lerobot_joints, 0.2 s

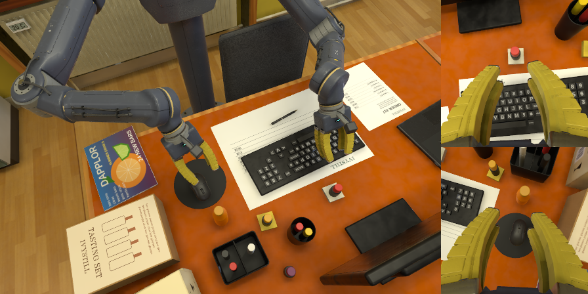R joints 79 35 -80 101 -143 86 25, 700 -123 1029, 46 21 -86, 30 -95 -8, 48. L joints 48 31 -38 94 62 -104 -110, 756 286 962, 59 4 -81, 7 -100 0, 42. Camera 1003 -117 1754, -45 8 -89, 31 95 -7
{"right_j1.pos": 78.9, "right_j2.pos": 35.3, "right_j3.pos": -79.7, "right_j4.pos": 100.8, "right_j5.pos": -142.7, "right_j6.pos": 85.7, "right_j7.pos": 25.4, "right_grip.pos": 44, "left_j1.pos": 47.8, "left_j2.pos": 31.3, "left_j3.pos": -37.7, "left_j4.pos": 93.7, "left_j5.pos": 62.5, "left_j6.pos": -103.6, "left_j7.pos": -110.4, "left_grip.pos": 38}

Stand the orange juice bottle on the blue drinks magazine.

{"right_j1.pos": 77.2, "right_j2.pos": 31.6, "right_j3.pos": -80.8, "right_j4.pos": 92.1, "right_j5.pos": -144.5, "right_j6.pos": 82.3, "right_j7.pos": 23.6, "right_grip.pos": 43, "left_j1.pos": 47.8, "left_j2.pos": 31.4, "left_j3.pos": -37.7, "left_j4.pos": 93.7, "left_j5.pos": 62.6, "left_j6.pos": -103.6, "left_j7.pos": -110.4, "left_grip.pos": 37}
